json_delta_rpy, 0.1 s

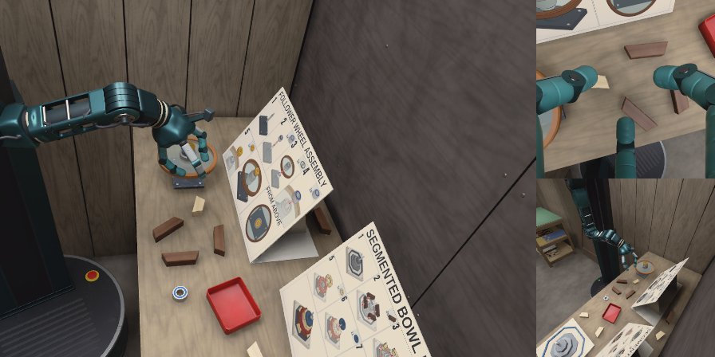R 249 396 208, 33 37 -87, 46 -87 -20, 56, tips 0 -36 153, 31 18 153, -31 18 153. Base. Camera 868 11 876, -52 53 -67, 58 80 18

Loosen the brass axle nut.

{"arm": {"position": {"x": -21.0, "y": 14.4, "z": -5.3}, "rotation": {"roll": -4.3, "pitch": 3.6, "yaw": -1.1}}}
